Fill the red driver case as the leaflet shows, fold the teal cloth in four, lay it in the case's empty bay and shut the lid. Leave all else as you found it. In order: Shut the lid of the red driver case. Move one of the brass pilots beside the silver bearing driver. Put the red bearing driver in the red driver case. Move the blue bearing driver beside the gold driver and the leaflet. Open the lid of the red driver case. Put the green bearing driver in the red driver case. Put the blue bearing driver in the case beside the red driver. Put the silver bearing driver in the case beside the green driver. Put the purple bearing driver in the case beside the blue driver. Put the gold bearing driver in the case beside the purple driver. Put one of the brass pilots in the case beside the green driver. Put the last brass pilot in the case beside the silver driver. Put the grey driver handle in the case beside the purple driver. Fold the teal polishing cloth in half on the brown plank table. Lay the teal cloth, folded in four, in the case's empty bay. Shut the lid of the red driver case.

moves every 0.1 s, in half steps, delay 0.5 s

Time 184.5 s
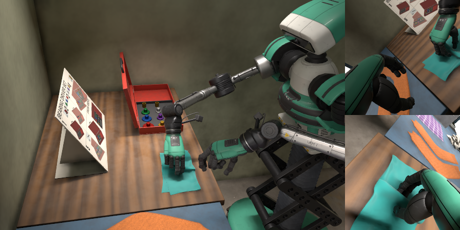C531 R512699481500600501510501401020t515528624i524563625m506563625r490540566l479539560e561652567 L540662438483598503597518485054t515488624i524419625m506419625r490460566l478461559e647620392

R499512503t501508499i500494500m500495500
Rt500504499i500494499m500495500
Rt500501499i500494499m500495500
Ri499499500m500495500
R500510504i499500500m500495500
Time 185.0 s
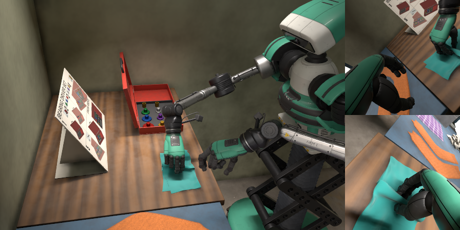C531 R512699481500600502510502401009t515532625i524555626m506557625r490540566l479539560e561652567 L540661438483598503597518485054t515488624i524419625m506419625r490460566l478461559e646620392

Rm500495500
R498512505t501510497i499495498m499498498r500500499l500500499
Rt502518495i498491497m499495496r500500497l500500497
R499512503t503523492i497489496m499492495
Rr500500497l501500497
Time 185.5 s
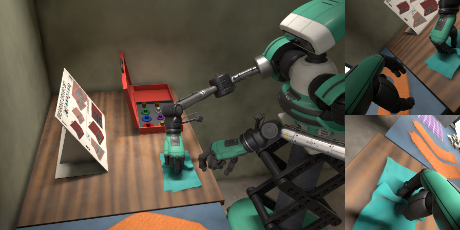C531 R512699481500600502510502401003t514533625i524551626m506550625r490540566l479539560e561652567 L540662438483598503597518485054t515488624i524419625m506419625r490460566l478461559e647620392

Rr500500497l501501497
Rr500500497
Rt502522492r500500497l500500498
Rr500501497l500500498
Rl500500498
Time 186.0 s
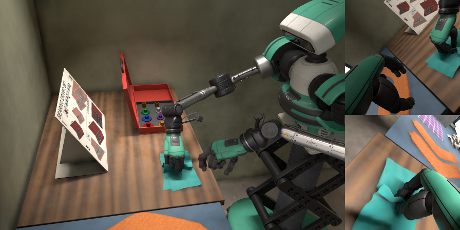C531 R512699481500600502510502401000t515534624i524549625m506549625r490540563l479539557e561652567 L540661438483598503597518485054t515488624i524419625m506419625r490460566l478461559e646620392

R500498500500500500500r500501498l500501498
R500490500r500501498
R499478503l500501499
R500458504498500501500t503522492i497489496r499501499l500501499
R501440502r499501499
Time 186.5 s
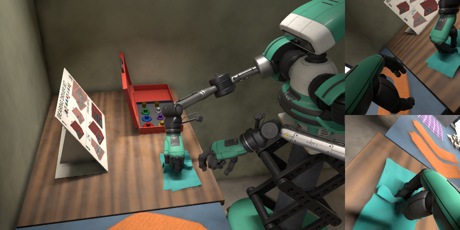C531 R512699481500600502510502401000t515534624i524549625m507549625r490541558l479540553e561652567 L540662438483598503597518485054t515488624i524419625m506419625r490460566l478461559e647620392

R500428500r500502499
R499422498t503523492m499491496
R500416500
R500410500499500498500m498491495
R500408500t502524492i496490496m498490495
